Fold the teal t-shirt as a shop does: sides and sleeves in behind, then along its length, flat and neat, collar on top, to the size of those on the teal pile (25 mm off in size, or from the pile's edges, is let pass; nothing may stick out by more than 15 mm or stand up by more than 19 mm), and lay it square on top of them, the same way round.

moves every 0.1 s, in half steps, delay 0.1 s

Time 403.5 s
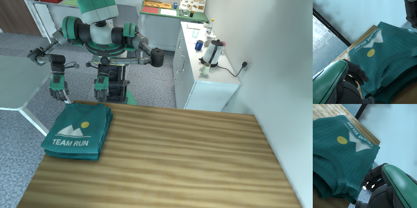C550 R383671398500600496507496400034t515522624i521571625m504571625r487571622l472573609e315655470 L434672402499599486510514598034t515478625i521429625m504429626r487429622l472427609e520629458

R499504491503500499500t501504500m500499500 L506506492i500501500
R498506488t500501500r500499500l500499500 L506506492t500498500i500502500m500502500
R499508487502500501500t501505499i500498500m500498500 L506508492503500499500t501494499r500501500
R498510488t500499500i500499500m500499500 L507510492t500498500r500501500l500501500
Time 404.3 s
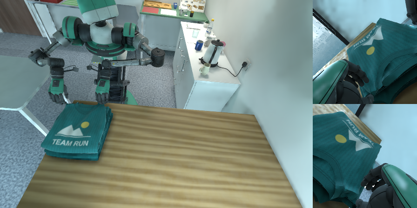C550 R382675394500600499506499400029t515526624i521569625m504569625r487570622l472572609e317656468 L436676399499599489512511599026t515473624i521432625m504432625r487431621l472429609e520629458

R499514493t500503500 L504514495504500502500t500497500r500501500
R500514496503502499500t500498500 L502514494t500501500r500501500l501501500
R499514497m500501500 L502514496503500499500
R501514498t500498500i500501500 L501514498
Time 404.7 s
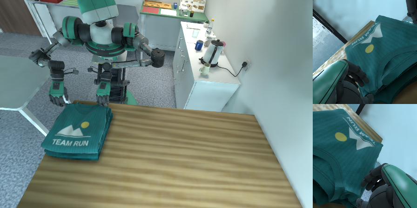C550 R382678392500600500505500400027t515527624i521568625m504568625r487570622l472571609e318657468 L437679398499600491512509599024t515472624i521433625m504433625r487432621l472430609e520631458

R499516497i500500501m500500501 L501514498i500501500
R501516498 L501514498
R500514500i500499500m500499500 L501514498502502501500
R500514500 L500512500
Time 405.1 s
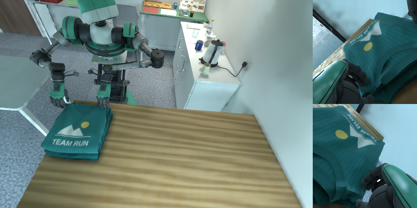C550 R382681392500600500505500400029t515525624i521569626m504569626r487570622l472571609e318658469 L437682397499600492512508599025t515473624i521433625m504433625r487432621l473431609e520632458

R500514500 L500512500
R500512500 L500510500
hold
hold
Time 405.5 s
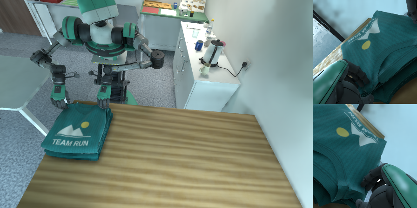C550 R382684392500600500505500400028t515525624i521568625m504568625r487570622l472571609e318659469 L437685397499600493513507599025t515473624i521434625m504433625r487432621l473431609e520633458

hold
Rr500496500l500496500 L500500500498500499500r500504500l500504500
R500500500t500507499i500496499m500498499r500493500l500493500 L500500500496500500500t501492498i500504499m500502499r500506500l500506500
Rt500501500i500498500m500498500r500498500l500498500 L500502500496500500500t500499500i500502500m500501500r500502500l500501500
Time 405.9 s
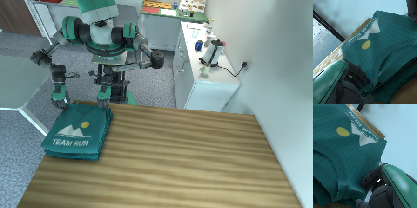C550 R382684392500600500505500400027t515526624i521568625m504568625r487566622l472568609e318659469 L437685397499600491513509599023t515472624i521434625m504433625r487436621l473434609e520633458

Rt500503500i500496500m500496500r500497500l501497500 L500502500493500501500t500498500r500503500l500503500
R500500500t500501501 L498502499493500501500t501487496i500507498m500503499
R501500498t500502501i500496500m500496500r500497500l500497500 L500500500493500501500t503473490i500515495m500507498r500503500l500503500
R499502497t500503500m500497500l500498500 L501500498t504468486i499517494m500509497l500502500
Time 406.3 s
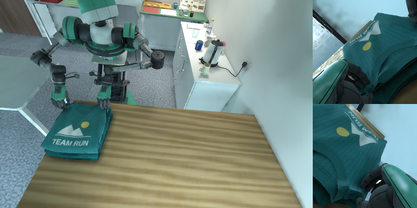C550 R382684391500600500505500400020t515529624i521564625m504564625r487563622l473565609e318659469 L437685397498599487513514598005t516459620i521441623m504437624r487438621l473436609e521634459

Rt500507498i500496499r500495500l500495500 L501500498t502478490i499513495m500508498r500502500l500502500
Rt502521493i499489497m500494498r500495500l500495500 Li499514495m500506499r500503500l500503500
R500500500t504532486i499483494m500491496 L501498498t503482491i500516494r500504500l500503500
Rt504529486i499484494l500498500 L501498498t503481490i500518494m500505499r500504500l500504500
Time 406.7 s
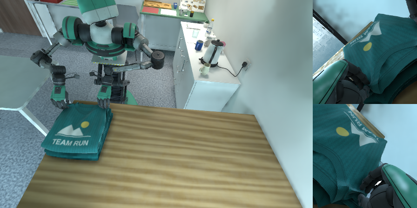C550 R382684391500600500505500400000t516544620i520557624m504558623r487558622l472560609e318659469 L437685396498599486513514598000t516454619i521440624m504443623r487442622l473439609e521634459

Rt503522489i500486494m500494498r500497500l500498500 L499498497t503480489m500505498r500503500
R501500498i500484494m501496499l500497500 L499498497i498519493m501505498r500503500l500503500
Rt503520489r500497500 Lt503479489i498519492m501505498l500503500
Rt503521489i498482493m500496499r500497500l500497500 L501498498i498520492m501505498r500502500
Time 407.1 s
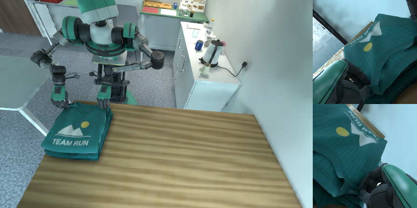C550 R382684391500600500505500400000t516548619i523558625m505552622r487555622l472557609e318659469 L437685396498599486513514598000t516454620i521441625m504445623r487445622l472443609e520634459

R500500500r500497500
Ri497481492l500498500 Lt503478488m500506498r500501500l500501500
Rt504519490i498480492m501496499r500498500l500498500 Li499521492r500501500
L500500500m500506498r500501500l500501500
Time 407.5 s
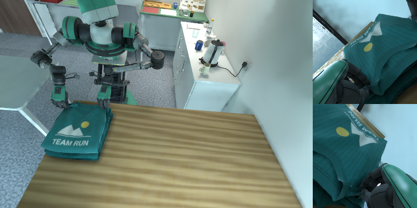C550 R382684391500600500505500400000t514550619i520558625m504552622r487553622l472555609e318659469 L437684395498599486513514598000t515454620i520441625m504445623r487447622l472445609e520634459

Rt505520489m501495499 Lt504477488m500506498r500501500
Ri500479491r500499500l501499500 Lt504476487i500522491m501507497r500502500l500501500
Rr500499500l501499500 Ll500501500
Rt506521488i500478491m500494497 Lm501507497
Rr500499500l500499500 Ll500501500
hold
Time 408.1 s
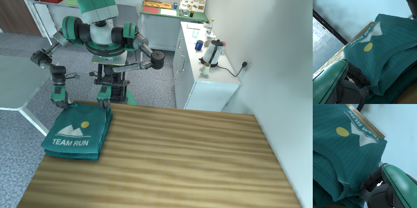C550 R382684391500600500505500400000t515550619i524556625m504551623r487551622l473553609e318659469 L437685395498599486513514598000t515454621i520441626m504446624r487449622l472446609e520634459

Rt503517490i493484493r500498500l500498500 Lt504475487
Rt502509495i495494497m500496499
hold
Ri496492496 Lt504475486i500524490m500508496r500501500l500501500
